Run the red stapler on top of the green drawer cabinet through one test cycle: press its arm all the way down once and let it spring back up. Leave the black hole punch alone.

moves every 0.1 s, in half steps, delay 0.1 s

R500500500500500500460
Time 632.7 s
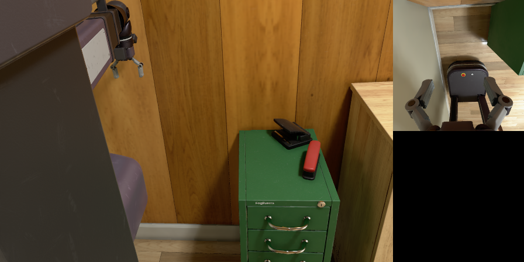C530 R439592501500600500599500489070e440544476

R512500499504500502460
R528500495508502501460
R550498492513506501460
R570498490519506502460
R587496487522508499460
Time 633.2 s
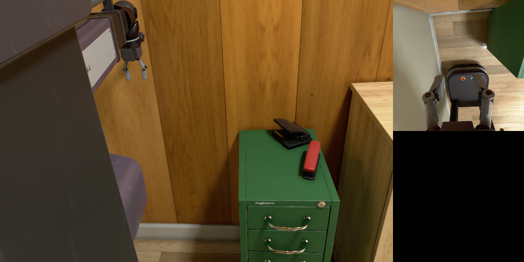C530 R447592499499600508599502486035e445544472

R599494485523510497471
R604492483523510497500
R606492484521510498500
R606492484519510497500
R606492484516510494500
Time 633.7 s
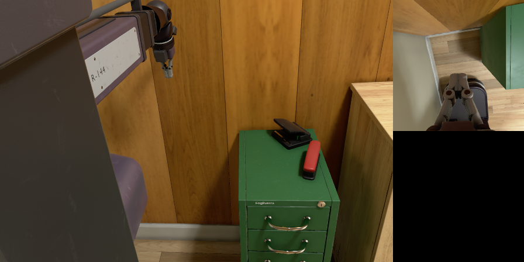C530 R474591495501596528598505479000e466544459

R605492482514510493500
R607492482512510492500
R606494484508510493500
R606496484505510494500
R607496482502510495500
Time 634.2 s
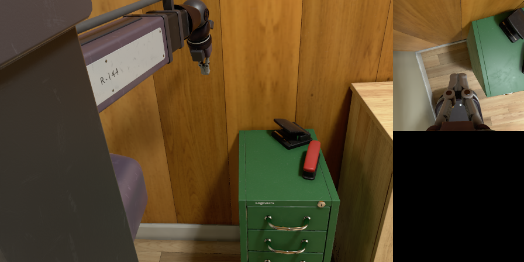C530 R503589491509592538595502470000e487544450

R605498482502510495500
R605498482501508494500
R605500482498508495500
R607500482498508495500
R607500482498508495500
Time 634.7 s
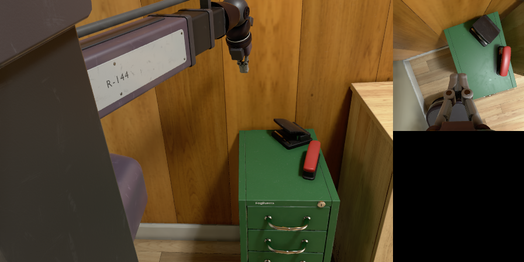C530 R531588486516591537593499463000e508544447

R605500482497508497500
R605500482497506497500
R605500482498506495500
R605498482498506495500
R599500481497506497500
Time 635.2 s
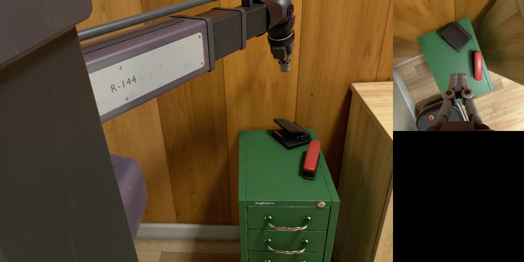C530 R560588480522591535590495457000e531544445

R592500482497504497500
R575500485497504497500
R555500490
R531498494
R512498497
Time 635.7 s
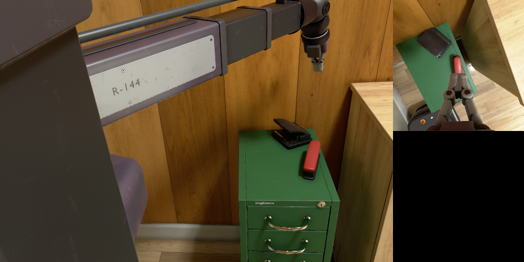C530 R580588477525591532589492454000e550544444

hold
hold
hold
R499504502
R499512502e499512502
R500522500e499522502
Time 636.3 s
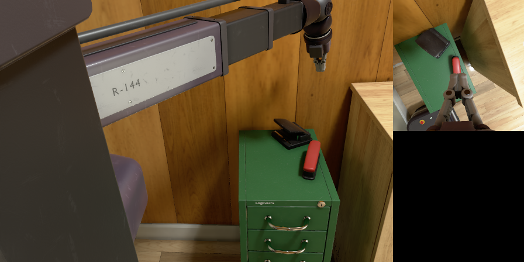C530 R581588476525591532589492454000e552544443

R500532500e500532500
R500542500e501540503
R500552500e503544503
R500558500e504544506
R502556501501500498500e502544505
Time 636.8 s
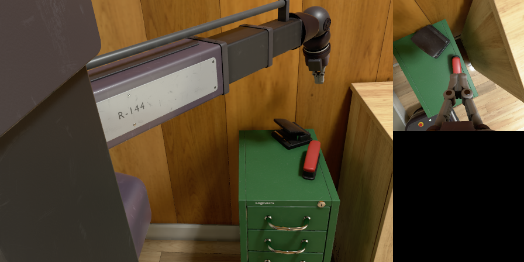C530 R581599476524592532589492454000e552553444

R500556500e501544503
R500556500e500544500
R500554500e500544500
R500554500e500544500
R500556500e502544501
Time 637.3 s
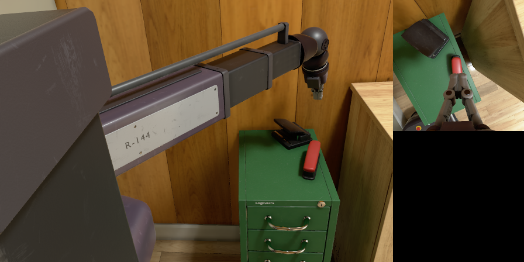C530 R581611476524592531589492454000e552565444

R500556500e502544501
R500554500e500544500
R500554500e500544500
R500554500e502544501
R500556500e501544503
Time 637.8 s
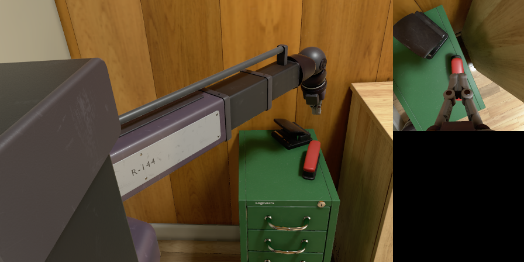C530 R581624476524592531589492454000e552578444

R500556500e501544503
R500554500e500544500
R500552500e500544500
R500544500e497544497
R500532500e497534497
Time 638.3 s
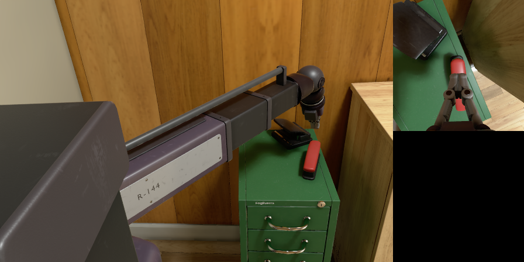C530 R581636476525592531589492454000e552590444

R500516500e498516499
hold
hold
R505500504
R509500509
R512500512
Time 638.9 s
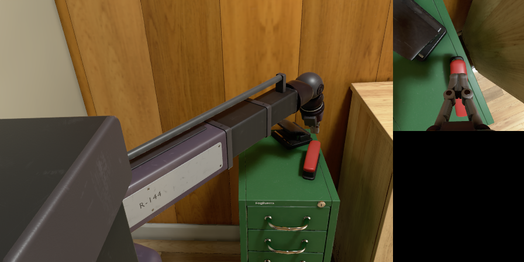C530 R581640477525591532589492454000e552595444

R513500510
hold
hold
hold
R499506502
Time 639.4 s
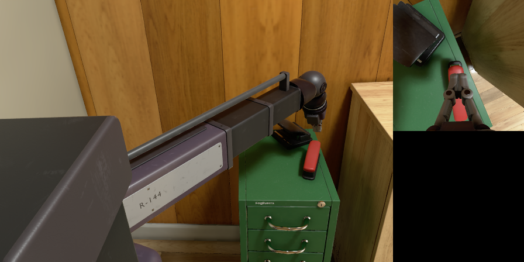C530 R584640479525591532589492454000e554595446

R499518502e501518503
R500534500e501534503
R500548500e503542503
R500554500e505546504
R502552501500500500500e503544503
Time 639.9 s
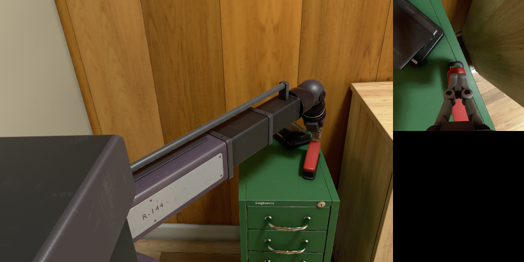C530 R584647479525591532589492454000e554601446

R500544500e500544500
R499532497e499532497
hold
hold
hold
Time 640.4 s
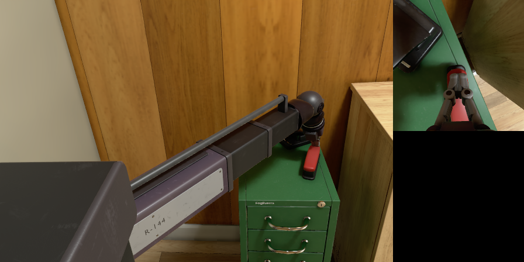C530 R584654480526590534588491454000e554610446

hold
R498506495
R498494495e500486500
R498476495e500470500
R498458495e499458497
R499448497e497454497
R502442501e497454497
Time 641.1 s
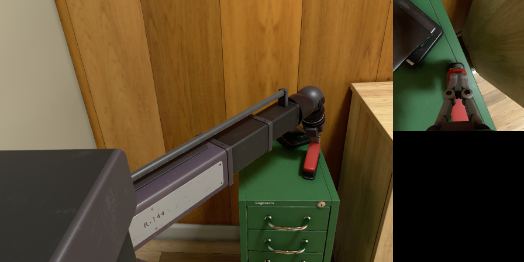C530 R584649479525591532588492454000e554605446

R500442500e499454497
R500444500e498456499
R500446500e500456500
R500450500e501456503
R500460500e503458503
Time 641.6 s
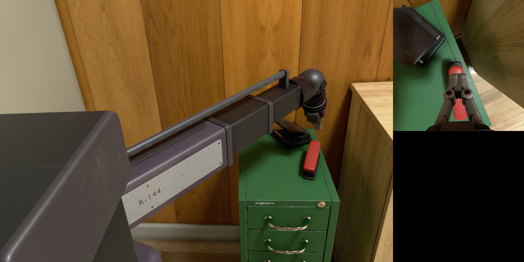C530 R584636479526591533588491454000e554592445

R500478500e503476503
hold
hold
R500500500500500500540
R500500500500500500540
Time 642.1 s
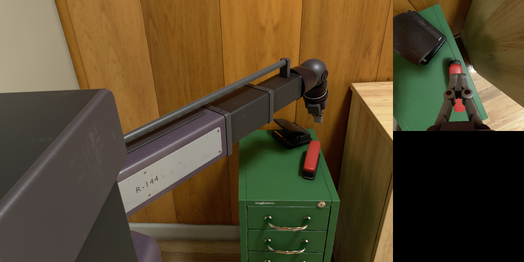C530 R584631479525591532589492454000e554587446

R500500500500500500540
R500500500500500500540
R500500500500500500540
R500500500500500500536
hold
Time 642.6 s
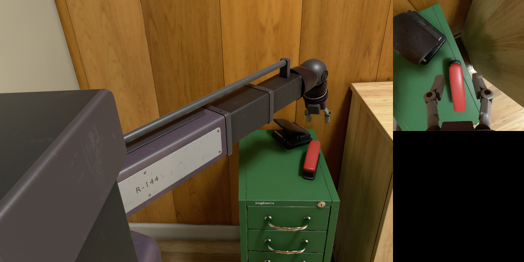C530 R584631479525591532589492454047e554587446

hold
hold
hold
hold
hold
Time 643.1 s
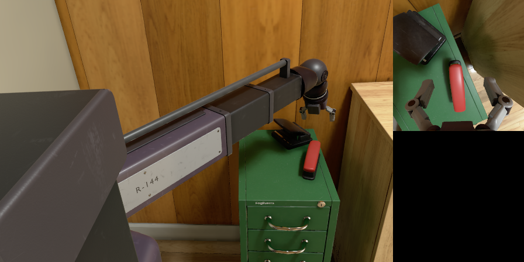C530 R584631479525591532589492454070e554587446

hold
hold
hold
hold
hold
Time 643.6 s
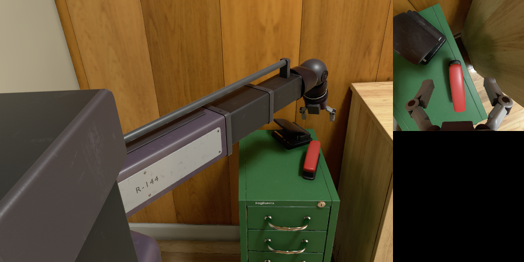C530 R584631479525591532589492454070e554587446

done
